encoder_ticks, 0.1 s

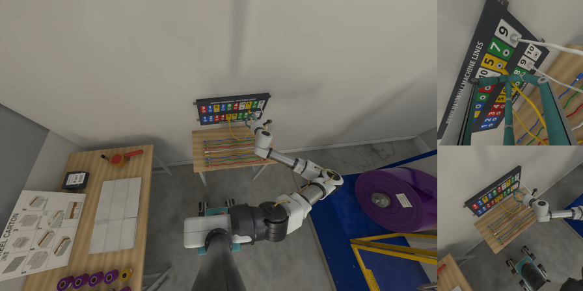R joints 48 67 -68 125 7 -56 -102, 676 -290 285, 89 1 -46, -46 0 -89, 2, tips 0 -10 200, 5 -2 195, -6 -1 196. Torso joints 432. Base. Camera 45 -16 1137, 44 -3 -90, -9 -100 -1
2596,2813,1276,3465,2126,1405,882,2,0,-10,200,5,-2,195,-6,-1,196,432,0,0,2048

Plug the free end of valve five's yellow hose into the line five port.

2605,2797,1277,3441,2132,1412,872,10,0,-9,200,-12,-6,188,12,-7,188,432,0,0,2048
